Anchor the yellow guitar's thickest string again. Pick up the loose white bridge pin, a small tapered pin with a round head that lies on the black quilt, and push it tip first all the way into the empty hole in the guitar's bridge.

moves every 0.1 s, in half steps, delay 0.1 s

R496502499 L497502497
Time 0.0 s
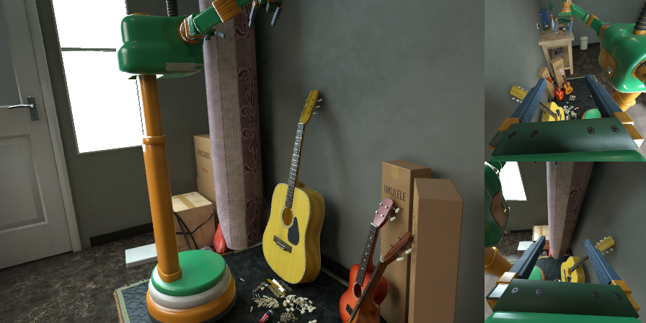C511 R523426564481544588597495523080e492428501 L473413657543537417411503455080e410412677

L499512489497498503500
R497504500 L501526474493496505500
L503540457489494506500e475534507
L503550444486492509500e468546507
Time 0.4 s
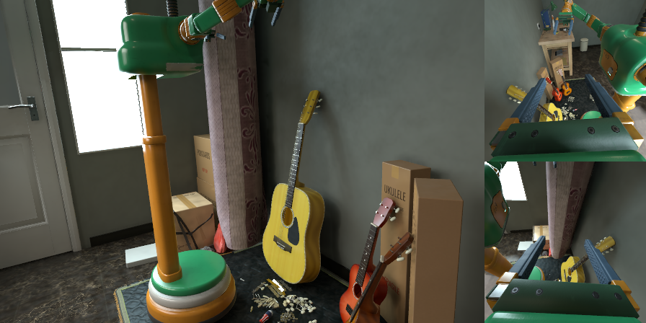C511 R523426564481544588597496523080e492428501 L474418652544534417412498453080e406416677

L503556439484490512500
L504558437484490512500
L503554442485492511500
L503550447485492511500
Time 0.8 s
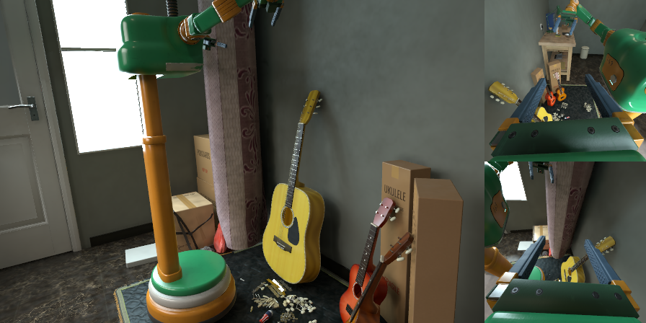C511 R523426564481544588597496523080e492428501 L475430637547527416416484448080e399426677

L502544454488492511500
R497502500 L502536464491494508500
L500524476493496505500
hold
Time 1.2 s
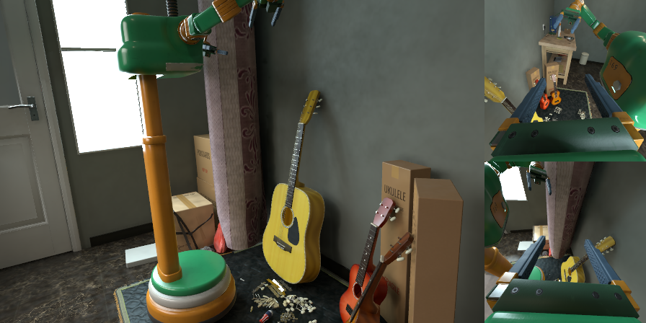C511 R523426564481544588597496523080e493428501 L476436631549524416419477446080e397429677

hold
hold
hold
L497504500
L497506500
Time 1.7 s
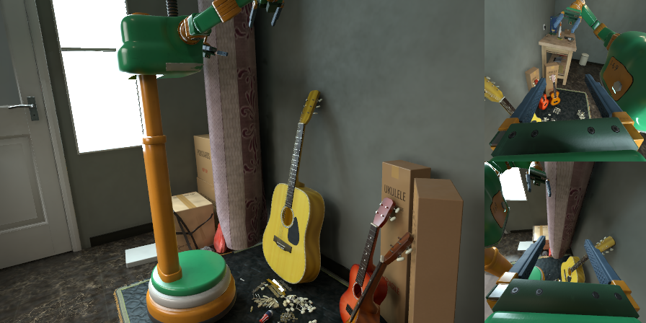C511 R523426564481544588597496523080e492428501 L476436631549524417420476446080e396429677

hold
hold
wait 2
L503502500497498503500
L513504501491494511500
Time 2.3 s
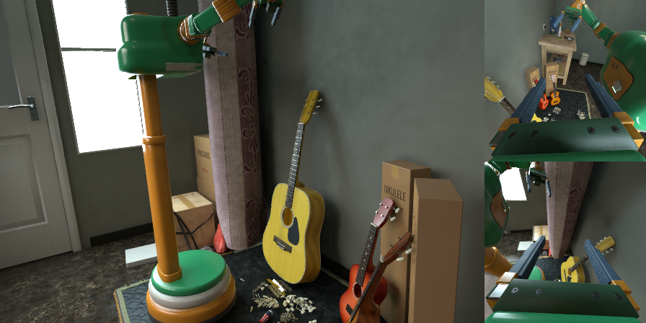C511 R523426564481544588597496523080e492428501 L477437631550524417420475445080e397429677

L521506503484488515500
L530508505477484520500
L540514506471478528500e518496507
L550522509466474536500e523500510
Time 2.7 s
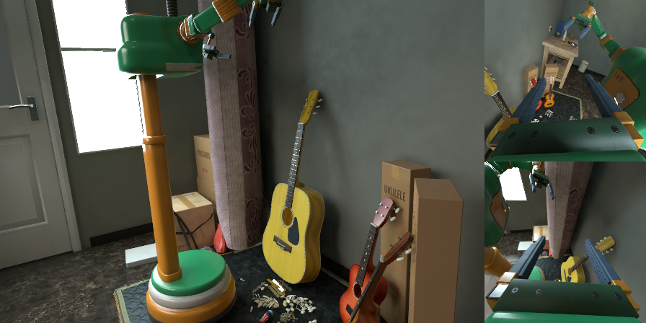C511 R523426564481544588597496523080e493428501 L484438632555518419432454443080e400428678

L556530512460472542500e528502511
L559542514455468546500e532504509
L562560517451462550500e532512509
Re506498505 L562578517447460558500e534520506
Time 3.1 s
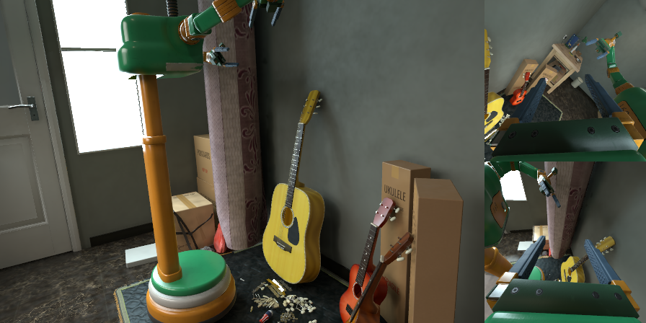C511 R523426564481544588597496523080e492428501 L497446635567513427465418454080e407430680

L559594517445458563500e534526503
L549612516444456568500e531536501
L535630512444454571500e528542498
L519646503444452573500e525544495
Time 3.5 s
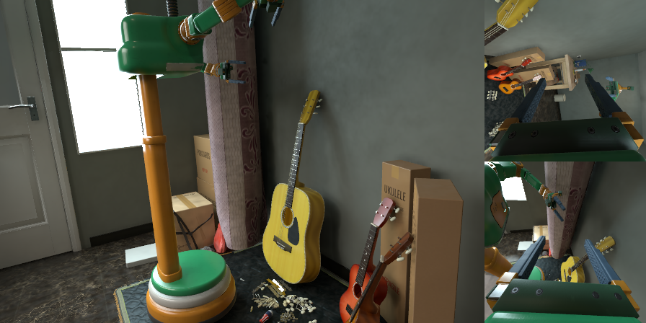C511 R524426564481544588597496523080e492428501 L509472638581522445526403499080e414439680

L498656496447452576500e521546491
L478658486450454576500
L459654475453456573500
L442648466457458571500
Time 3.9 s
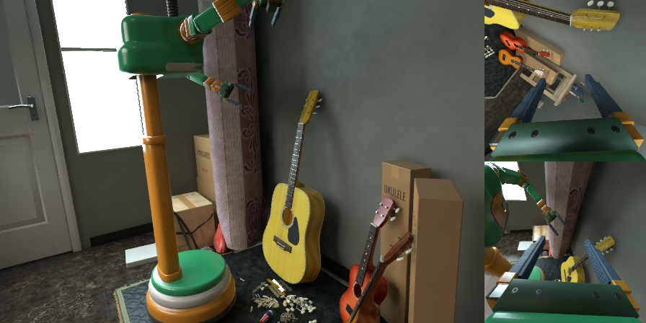C511 R523426564481544588597496523080e492428501 L506501636579543457560432542080e417452677

L431634461462462568500
L425616459468468562500
L425598459473472556500
L429578462476476548500
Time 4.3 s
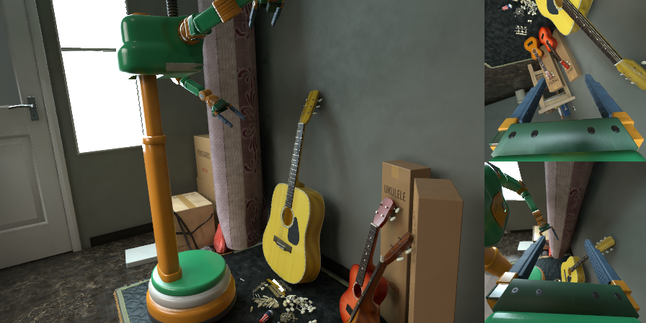C511 R523426564481544588597496523080e492428501 L492527627565565461566477571080e416462671

L439558466483482538500
L454540473489488528500
L471524485493492518500
L487512494
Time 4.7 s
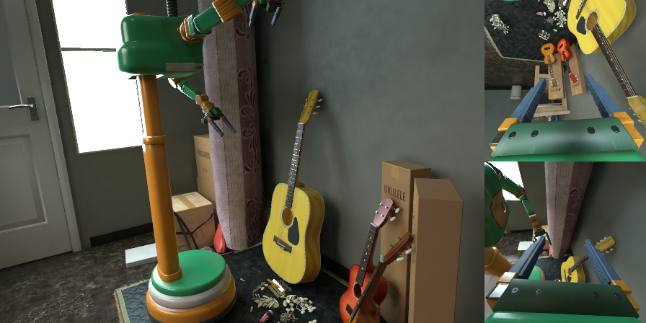C511 R523426564481544588597496523080e493428501 L482536621554574460560499580080e415465669

hold
hold
hold
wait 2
R496508502 L499506502
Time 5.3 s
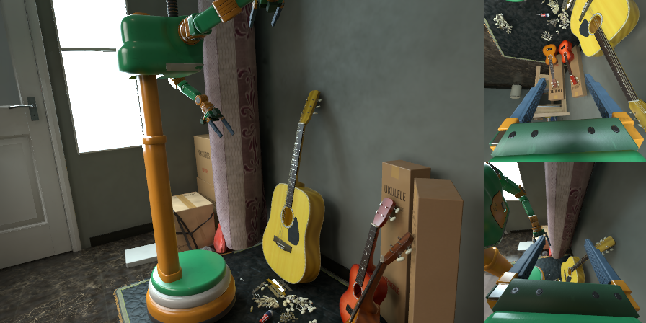C511 R523426564481544588597496523080e493428501 L482536621553574460560500580080e415465669

R496514502e505510504 L499514502e499506504
R496520502e506518505 L499522502e498514506
R496526502e508526507 L499528502e498520506
R496532502e506530505 L499532502e496526505
